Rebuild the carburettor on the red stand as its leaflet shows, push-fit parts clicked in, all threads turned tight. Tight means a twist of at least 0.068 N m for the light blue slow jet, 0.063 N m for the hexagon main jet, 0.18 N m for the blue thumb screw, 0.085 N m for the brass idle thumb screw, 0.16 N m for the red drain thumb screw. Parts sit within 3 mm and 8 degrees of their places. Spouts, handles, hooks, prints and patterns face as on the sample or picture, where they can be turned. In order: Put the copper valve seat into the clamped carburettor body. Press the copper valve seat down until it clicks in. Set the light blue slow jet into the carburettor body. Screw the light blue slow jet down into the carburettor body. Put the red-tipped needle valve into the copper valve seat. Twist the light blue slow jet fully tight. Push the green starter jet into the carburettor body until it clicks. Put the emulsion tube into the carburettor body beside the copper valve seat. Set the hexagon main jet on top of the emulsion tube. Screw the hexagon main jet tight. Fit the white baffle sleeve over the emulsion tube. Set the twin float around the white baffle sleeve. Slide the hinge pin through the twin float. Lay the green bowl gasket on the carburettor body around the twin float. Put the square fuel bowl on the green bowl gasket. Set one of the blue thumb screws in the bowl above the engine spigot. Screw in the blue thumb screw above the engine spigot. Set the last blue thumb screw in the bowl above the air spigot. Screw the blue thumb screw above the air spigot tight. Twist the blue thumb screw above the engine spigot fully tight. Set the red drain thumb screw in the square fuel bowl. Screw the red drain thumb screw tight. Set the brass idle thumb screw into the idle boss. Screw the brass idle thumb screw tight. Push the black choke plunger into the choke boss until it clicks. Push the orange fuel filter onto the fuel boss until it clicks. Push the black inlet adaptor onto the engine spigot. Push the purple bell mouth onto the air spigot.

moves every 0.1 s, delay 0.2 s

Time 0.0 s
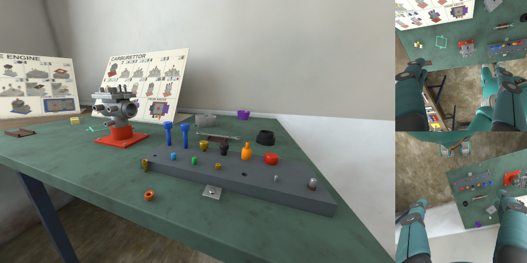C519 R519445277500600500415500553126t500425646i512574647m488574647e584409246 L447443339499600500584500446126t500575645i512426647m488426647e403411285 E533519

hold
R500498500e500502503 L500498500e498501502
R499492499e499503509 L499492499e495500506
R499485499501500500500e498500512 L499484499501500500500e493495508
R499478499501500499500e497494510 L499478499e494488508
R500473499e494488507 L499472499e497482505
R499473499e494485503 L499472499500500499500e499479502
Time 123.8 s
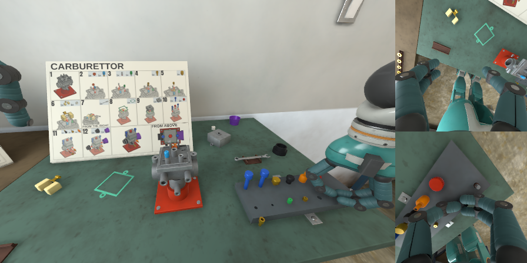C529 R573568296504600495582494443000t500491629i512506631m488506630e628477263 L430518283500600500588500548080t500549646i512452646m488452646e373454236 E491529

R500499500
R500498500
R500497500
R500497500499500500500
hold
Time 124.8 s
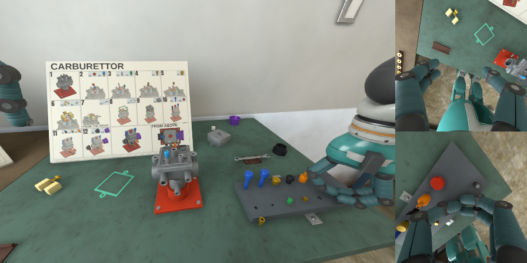C529 R572566296504600494582494443000t500491630i512507631m488505630e628476263 L430518283500600500588500548080t500549646i512452646m488452646e373454236 E491529

R491481501501490501500
R481482501502479500500
R472487501503468500500
R468489502504463499500
R468489502504463498500
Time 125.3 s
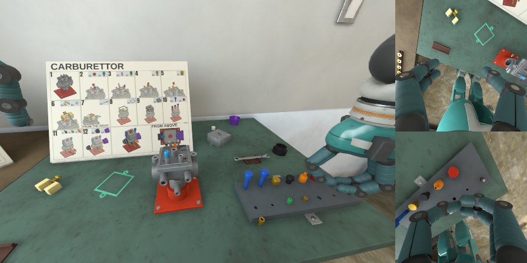C529 R567558296504600498593496464000t500491630i512507631m488505630e628474264 L430518283500600500588500548080t500549646i512452646m488452646e373454236 E491529

R467490502504462498500
R467490502504463497500e480501522
R467489502504463496500
R468489502503463495500
R468490502503463494500
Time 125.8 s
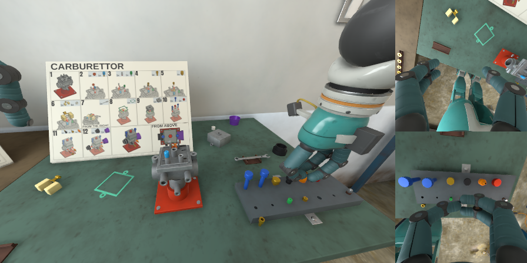C529 R549552298506599509594492532000t500491630i512507631m488505630e618477274 L430518283499600500588500548080t500549646i512452646m488452646e373454236 E491529

R468489502503463494500
R468489502503463493500
R468489502503463492500
R468489502503464492500
R468489502503464491500e465489518
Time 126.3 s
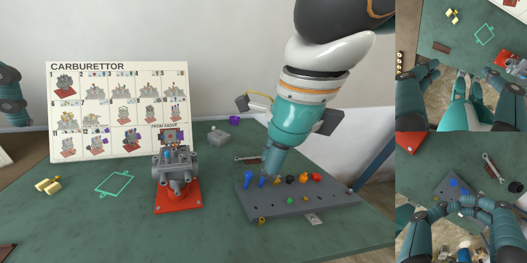C529 R532547299507598520550479584000t500491630i512507631m488505630e603477286 L430518283500600500588500548080t500549646i512452646m488452646e373454236 E491529

R468490502503464490500
R468489502503464489500
R467489502503464488500
R468489502503465487500
R468489502503465486500
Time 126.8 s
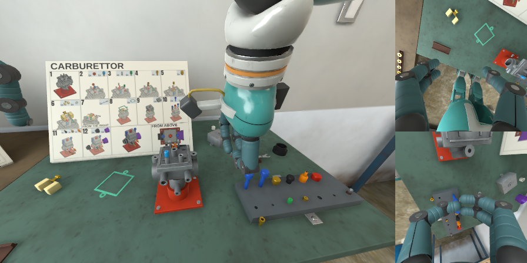C529 R512540300508594532474471592000t500491630i512507631m488505630e580470296 L430517283500600500588500548080t500549646i512452646m488452646e373454236 E491529

R468489502502466486500
R468489502502466485500
R469489502502466485500
R472491502502470486500
R477494502502476488500
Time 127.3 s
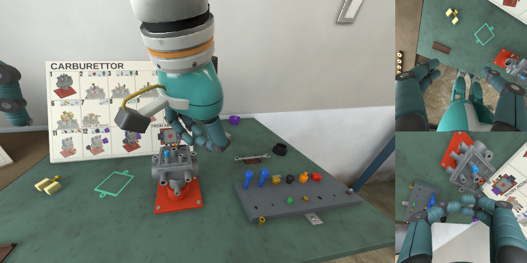C529 R495534301509590542418483555000t500491630i512507631m488505630e559462299 L430518283500600500588500548080t500549646i512452646m488452646e373454236 E491529

R485502501501484492500
R493508500500492496500
R498507500500497499500
hold
hold
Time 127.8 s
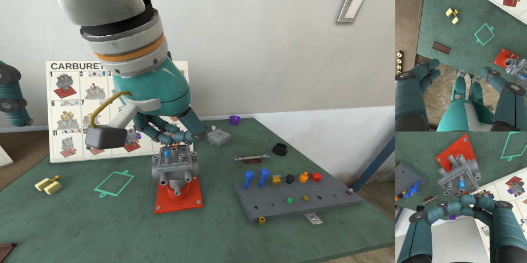C529 R488534302510588546405494531000t500491630i512507631m488505630e551460298 L430518283500600500588500548080t500549646i512452646m488452646e373454236 E491529

hold
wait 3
R498501503499501498500
R496503505499501496500
R496503506499501495500
R496503506498501496500
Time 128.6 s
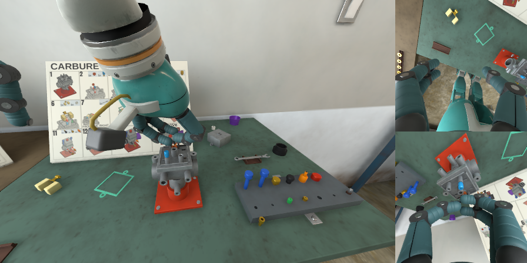C529 R487535302511588546405496532000t500491630i512507631m488505630e550461298 L430518283500600500588500548080t500549646i512452646m488452646e373454236 E491529

R497503505498501497500
R499504504499500498500
R500504503500500498500
R500503502
R500503501500500500500
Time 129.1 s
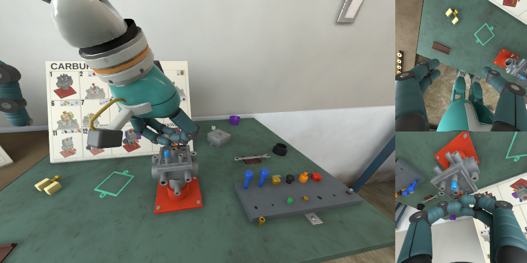C529 R486537305517588543406502533000t500491630i512507631m488505630e546462297 L430518283500600500588500548080t500549646i512452646m488452646e373454236 E491529

hold
R501501501
R500501500
hold
hold
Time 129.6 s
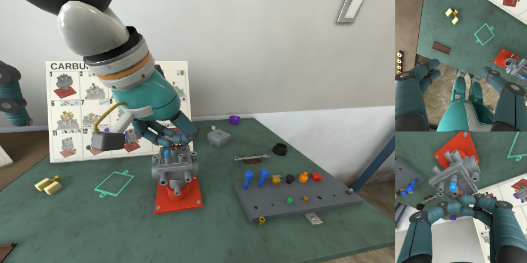C529 R486538306518588543406503533000t500491630i512507631m488505630e545462297 L430518283500600500588500548080t500549646i512452646m488452646e373454236 E491529

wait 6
R500500499
R500501499
hold
R501501501
R501501501
R500501500
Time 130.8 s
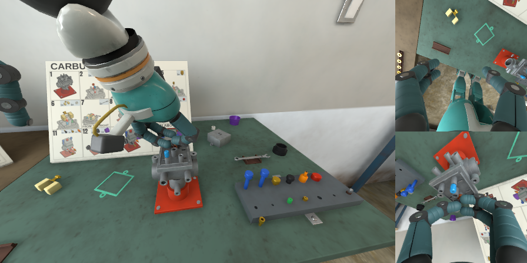C529 R486538305518588543406503533000t500491630i512507631m488505630e545463297 L430518283500600500588500548080t500549646i512452646m488452646e373454236 E491529

hold
hold
Ri500499499
Rt500501500i500499500
Rt500499500i500501500m500501500
Rt500497500i500502500m500503500
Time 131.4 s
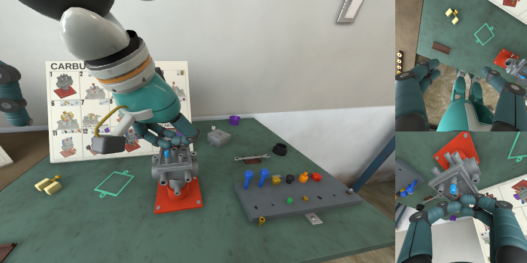C529 R486539305518588543406503533000t500492630i512507631m488505630e545463297 L430518283500600500588500548080t500549646i512452646m488452646e373454236 E491529

Rt500496500i500504500m500504500
Rt500495500i500505500m500505500
Ri500505500m500506501
hold
Ri500502499
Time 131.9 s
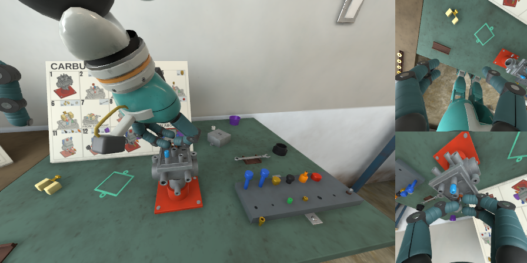C529 R486539305518588543406503533007t500487630i512511631m488510630e545463297 L430518283500600500588500548080t500549646i512452646m488452646e373454236 E491529

Rm500501500
R500499500
R500496499
R499492499
R498487498
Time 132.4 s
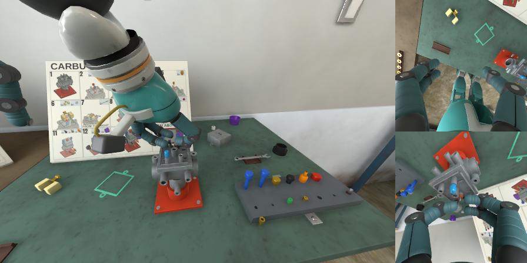C529 R486538305518588543406503533010t500486630i512513630m488513631e545463297 L430518283500600500588500548080t500549646i512452646m488452646e373454236 E491529

R498484497
R499489498
hold
hold
hold
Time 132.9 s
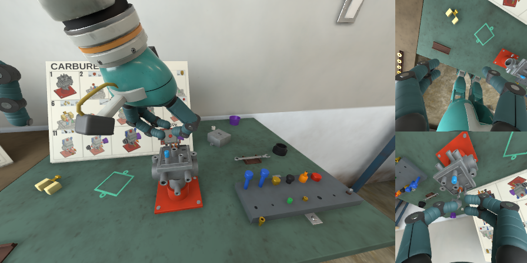C529 R486533304518588543406503533010t500486630i512513630m488513631e545459297 L430518283500600500588500548080t500549646i512452646m488452646e373454236 E491529

hold
R498500491488504507500t500498500i500502500m500503500
R497501482476509514500
R498502479471511516500
R498502480473511514500
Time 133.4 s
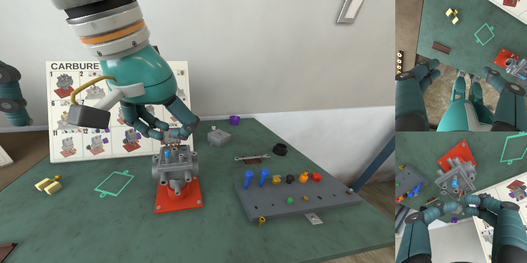C529 R485533301513594532407501537012t500485630i512514630m488514631e547460297 L430518283500600500588500548080t500549646i512452646m488452646e373454236 E491529

R498501488483507508500
hold
R499500499
hold
hold
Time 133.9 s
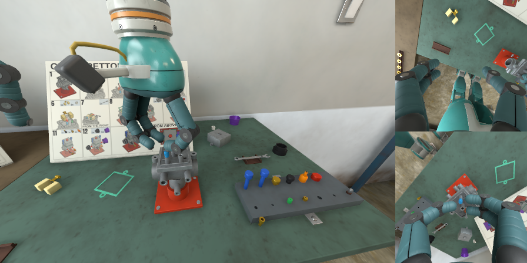C529 R484533294500600500413500549014t500484630i512515630m488515631e559467299 L430518283500600500588500548080t500549646i512452646m488452646e373454236 E491529

hold
R500503500t500502499i500499500m500499499
R500507500t500505498i500497499m500497499
R501509500t500502499i500499499m500499499
R501509500t500503499i500498499m500497499
R501508500t500499501i500500501m500500501
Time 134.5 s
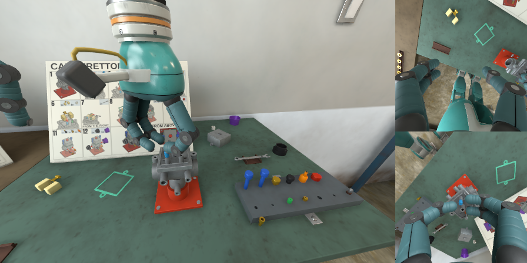C529 R484535294500600500412500548012t500485629i512514630m488515630e559468299 L430518283500600500588500548080t500549646i512452646m488452646e373454236 E491529

R500506500499500500500m500500501
R500505500t500498501
R500504500
hold
hold
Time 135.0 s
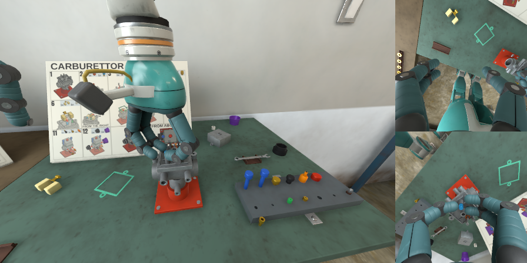C529 R484539294500600499413500548010t500486629i512514631m488514631e559471299 L430518283500600500588500548080t500549646i512452646m488452646e373454236 E491529

hold
Rt500505500i500495500m500495500
hold
Rt500505500i500495500m500495500
Rt500504500i500495500m500495500
Rt500499500i500497500m500499500
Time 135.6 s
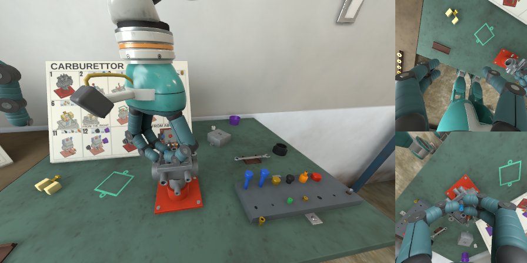C529 R484539294500600499412500548003t500490630i512509631m488510631e559471299 L430518283500600500588500548080t500549646i512452646m488452646e373454236 E491529

Rt500505496i500495497m500494497
R500501500t500512490i500491493m500489492
Rt500515489i500490492m500487491
Rt500514490
Rt500515490i500494497m500484491
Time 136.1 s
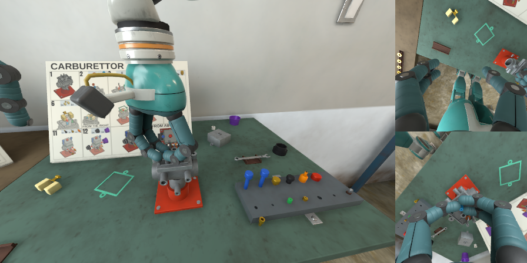C529 R484539294500600499413500548000t500491629i512502627m488509631e559471299 L430518283500600500588500548080t500549646i512452646m488452646e373454236 E491529

Rt500517488i500493496m500482489
Rt500517487
Rt500518487i500492495m500481488
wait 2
R499501501500505500500
R499501501500510500500
R499501501500513500500
R499501501500512500500
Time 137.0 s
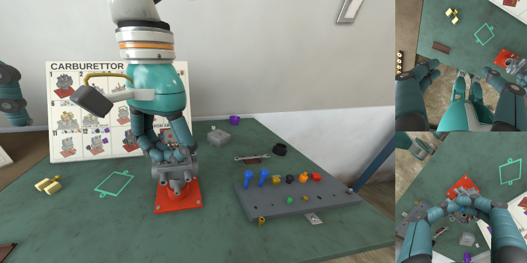C529 R484539294500600500415500553000t500492629i512499627m488510631e559471299 L430518283500600500588500548080t500549646i512452646m488452646e373454236 E491529

R499501501500508500500
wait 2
Rt500514491i500494496m500484491
Rt500505497i500498498m500494497
Rt500499500i500501500m500501500
R499501501t500498500i500502500m500502500
Rt500496500i500504500m500504500
Rt500496500i500504500m500505500
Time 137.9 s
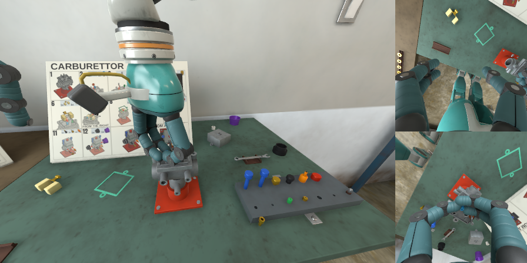C529 R484539294500600500423500564000t500491629i512499627m488510631e559471299 L430518283500600500588500548080t500549646i512452646m488452646e373454236 E491529

Rt500492501i500512502m500505500
Rt500495500i500512503
Ri500510503m500501500
Rm500500499
Ri500503501
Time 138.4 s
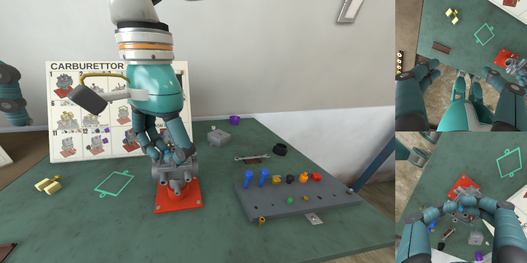C529 R484539294500600500423500564012t500484630i512509629m488516631e559471299 L430518283500600500588500548080t500549646i512452646m488452646e373454236 E491529

hold
hold
R500498500
R500495500
R500491500
R500490500
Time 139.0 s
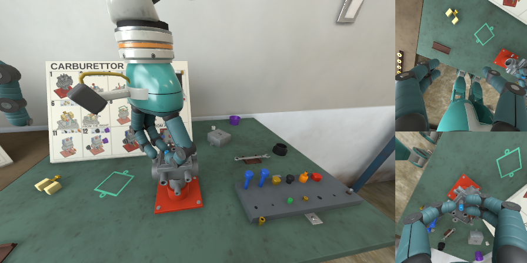C529 R484539294500600500423500564015t500483629i512515630m488516631e559471299 L430518283500600500588500548080t500549646i512452646m488452646e373454236 E491529

R500493500
hold
hold
hold
R508492499500516500500i500501500
R516486499500532500500
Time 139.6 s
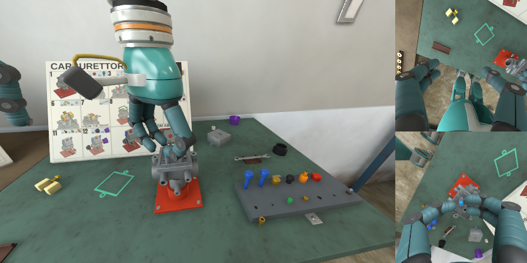C529 R484536294500600500423500564015t500483629i512515630m488516631e559469299 L430518283500600500588500548080t500549646i512452646m488452646e373454236 E491529

R523493499500538500500
R528505498500539500500
R530512498500539500500
R530513499500539500500
R530513499500539500500
